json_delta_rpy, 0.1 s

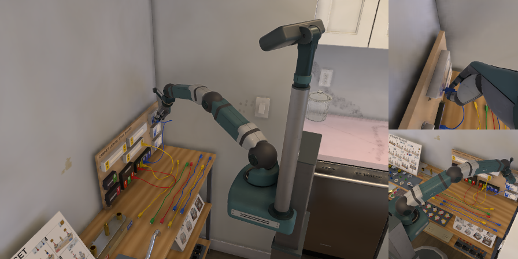R 756 -345 1096, 51 40 -76, -7 -86 -50, 1, tips 13 36 123, 16 58 124, 7 45 62. Camera -151 1131 1940, 36 -81 -47, -91 -41 0

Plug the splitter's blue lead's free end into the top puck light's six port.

{"arm": {"position": {"x": 0.1, "y": 0.1, "z": 0.0}, "grip": 0.00}}
